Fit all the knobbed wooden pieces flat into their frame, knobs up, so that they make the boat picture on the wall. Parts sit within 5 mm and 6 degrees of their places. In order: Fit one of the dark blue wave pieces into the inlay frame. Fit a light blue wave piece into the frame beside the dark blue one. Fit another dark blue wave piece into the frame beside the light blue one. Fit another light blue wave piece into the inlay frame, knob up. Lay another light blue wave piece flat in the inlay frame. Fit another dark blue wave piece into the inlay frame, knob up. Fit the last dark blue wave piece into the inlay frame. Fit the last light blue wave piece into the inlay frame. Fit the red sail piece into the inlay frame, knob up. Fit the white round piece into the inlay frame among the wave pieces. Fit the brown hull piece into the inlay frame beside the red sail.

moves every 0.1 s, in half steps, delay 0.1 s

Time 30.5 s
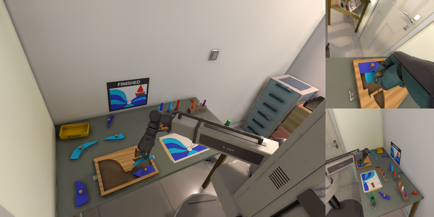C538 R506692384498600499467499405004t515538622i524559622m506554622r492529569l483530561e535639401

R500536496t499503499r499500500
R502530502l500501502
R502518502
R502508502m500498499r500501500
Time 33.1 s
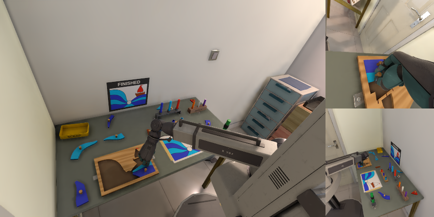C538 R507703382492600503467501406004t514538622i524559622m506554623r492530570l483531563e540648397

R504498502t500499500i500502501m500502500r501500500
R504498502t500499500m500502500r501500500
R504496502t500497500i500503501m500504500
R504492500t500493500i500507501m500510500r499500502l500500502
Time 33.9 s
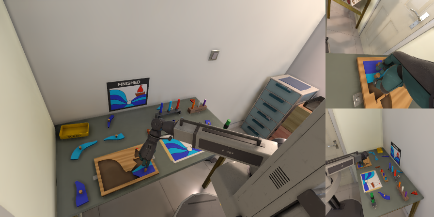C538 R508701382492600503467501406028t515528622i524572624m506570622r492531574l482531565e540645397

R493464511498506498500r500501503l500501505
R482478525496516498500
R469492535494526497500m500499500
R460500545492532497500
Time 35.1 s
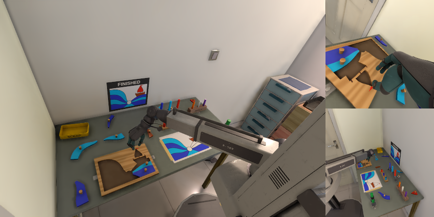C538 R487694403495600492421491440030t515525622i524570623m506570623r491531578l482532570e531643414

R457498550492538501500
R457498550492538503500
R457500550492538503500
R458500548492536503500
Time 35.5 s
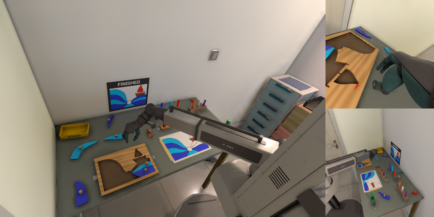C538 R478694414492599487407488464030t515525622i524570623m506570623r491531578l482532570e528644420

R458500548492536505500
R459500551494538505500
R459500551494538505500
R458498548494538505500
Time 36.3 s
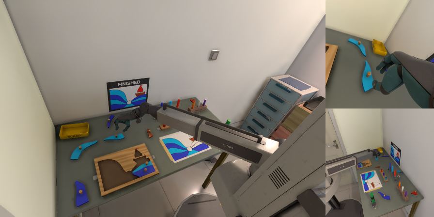C538 R459694434478596483404481519030t515525622i524570623m506570623r491531578l482532570e519648427

R458500548495536508500
R458500548495538508500
R460500547495538508500
R458500547497538508500
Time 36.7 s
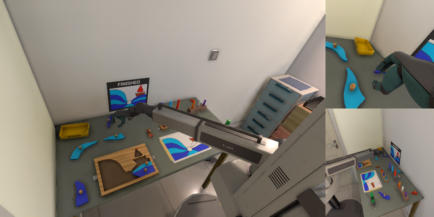C538 R449694444468594485414478545030t515525622i524570623m506570623r491531578l482532570e512650429

R458500547497538508500
R460500545497536508500
R464500541497534508500
R473504532499526506500
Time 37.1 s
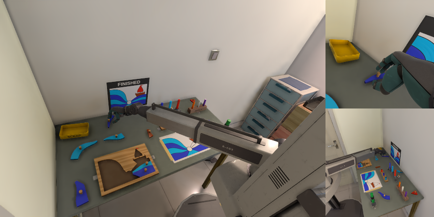C538 R440694454460591491430476567030t515525622i524570623m506570623r491531578l482532570e504652430

R482508521500518504500
R491510509
R498508504
hold
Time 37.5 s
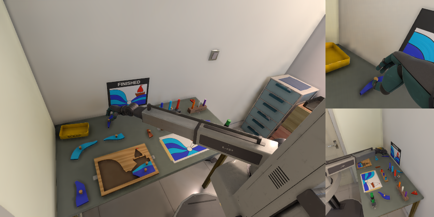C538 R435696459456590496441475576030t515525622i524570623m506570623r491531578l482532570e498655430

hold
hold
R499508506t500503500i500497500m500497500
R495518510500502500500t500505500i500496500m500496500
R493526511i500496500m500496500
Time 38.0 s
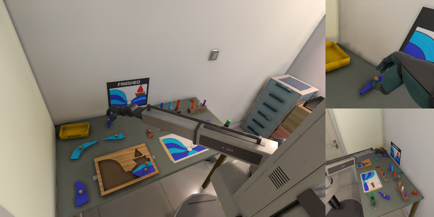C538 R435697459456590496441474576029t515526622i524570623m506570623r491531578l482532570e498656430

R493526507t500504500i500496500m500496500
R497524506t500504500i500496500m500496500
R500518504t500504500i500496500m500496500
R502510502t500504500i500495499m500496500
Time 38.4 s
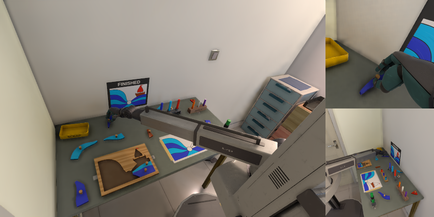C538 R434703460456590497441474577018t515531622i524565623m506564623r491531578l482532570e496660431

Rt500504500i500495499m500496500
R502500502t500504500m500496500
R502500502t500504500i500499500m500496500
Rt500499500m500495500
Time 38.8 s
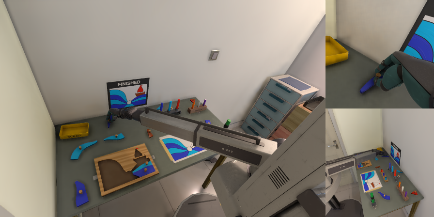C538 R434704461456590497441474577009t515535622i524559622m506560623r491531578l482532570e496662431

Rt500503498i499502500m500499499r500500499
Rt500506498i499500500m500498499r500499496l501499497
Rt500506498i499501500m500500499l501499496
Ri500499500m500497499r500499496
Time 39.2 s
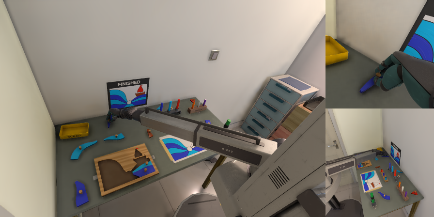C538 R434704461456590497441474577008t516537622i524561623m506558623r492531578l482532569e496662431

Ri500498500r500499496l501500497
Rr500499496l501499500
Rl501499500
Rl501499500
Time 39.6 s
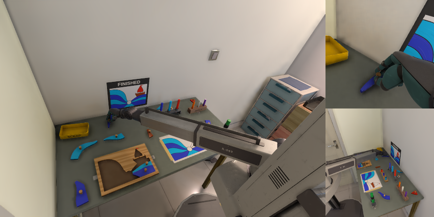C538 R434704461456590497441474577007t516538622i524560622m506558623r492530573l483531565e496662431

hold
hold
Ri500499500
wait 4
R502488502
R502476502
R502460502
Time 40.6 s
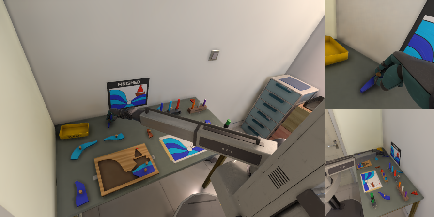C538 R434703461456590497441474577007t516537622i524560622m506558623r492530572l483530564e496661431

R500456500
R500470500
R502486502
R502498502
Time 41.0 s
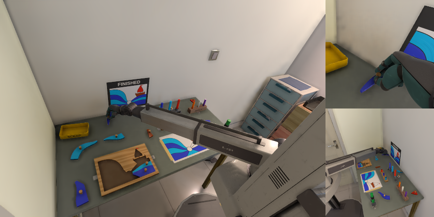C538 R434696461456590497441474577007t516537622i524560622m506558623r492530572l483530564e496655431

hold
hold
hold
R502492502
R502484502
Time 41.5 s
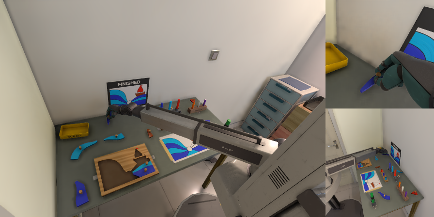C538 R434696461456590497441474577007t516537622i524560622m506558623r492530572l483530564e497655431

R502482502
R502484502
hold
hold
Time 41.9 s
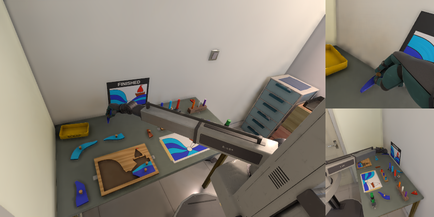C538 R434693461456590497441474577007t516537622i524560622m506558623r492530572l483530564e497652431

R502498500
hold
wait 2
B496500500
B484500500
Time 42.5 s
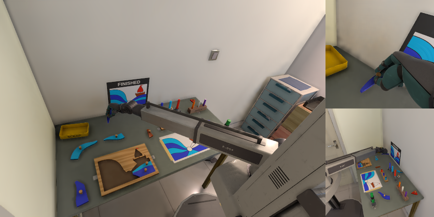C538 R434692461456590497441474577007t516537622i524560622m506558623r492530572l483530564e497652431

B468500500
B455500500
B451500500
B455500500
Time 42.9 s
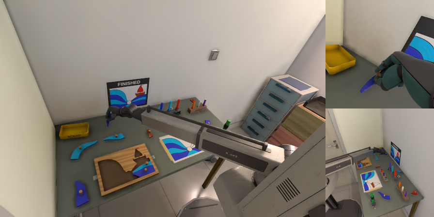C538 R436693449456590496441474577007t516537622i524560622m506558623r492530572l483530564e499652420

B468500500
B485500500
hold
hold
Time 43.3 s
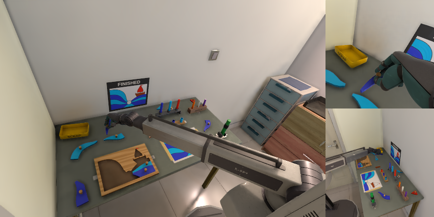C538 R439692435456590497441474577007t516537622i524560622m506558623r492530572l483530564e501652406

hold
hold
hold
hold
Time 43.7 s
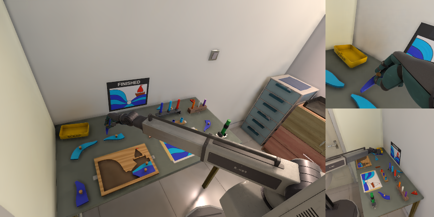C538 R438692436456590497441474577007t516537622i524560622m506558623r492530572l483530564e501652406

hold
R511498493500504500500
R524496480500510500500
R544496460500518500500
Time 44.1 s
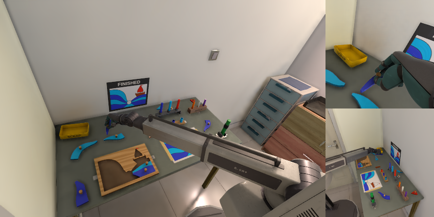C538 R440692434456590498443474578007t516537622i524560622m506558623r492530572l483530564e502652405

R559498445500524502500
R568498434500528502500
R572500430500532500500
R575500428500532500500
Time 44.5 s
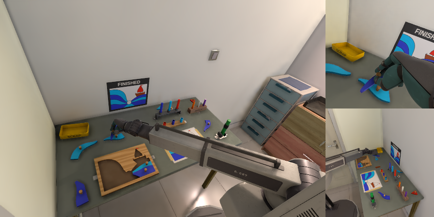C538 R452692422455589505458474587007t516537622i524560622m506558623r492530572l483530564e511651390

R573500428500532500500
R575498428500532500500
R575500428500532500500
R575500428500532500500
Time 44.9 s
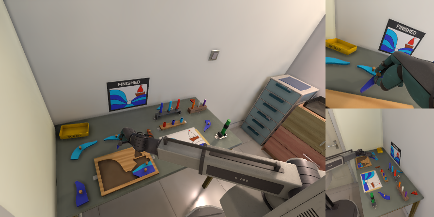C538 R467692407457589515479474594007t516537622i524560622m506558623r492530572l483530564e521651369

R573500428500532500500
R573500428498532500500
R573500428498532500500
R570500432500530500500
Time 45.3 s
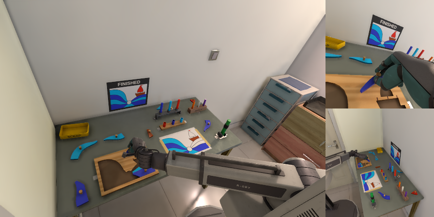C538 R483692392461589524501474597007t516537622i524560622m506558623r492530572l483530564e529650351

R564502437500528498500
R548510452498522498500
R531518471498514498500
R515530487
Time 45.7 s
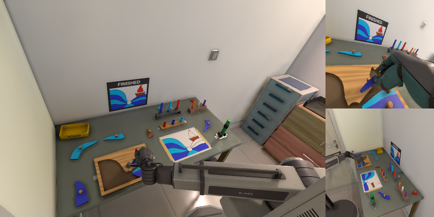C538 R495693381465588531519474595007t516537622i524560622m506558623r492530572l483530564e535651336

R504536496
R500530500
R502520502
R502508502
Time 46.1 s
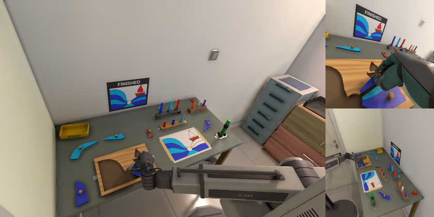C538 R496699379466589532520474594007t516537622i524560622m506558623r492530572l483530564e535656335

hold
hold
R502500500502500502500
R502502498504502504500
R502506496505502506500
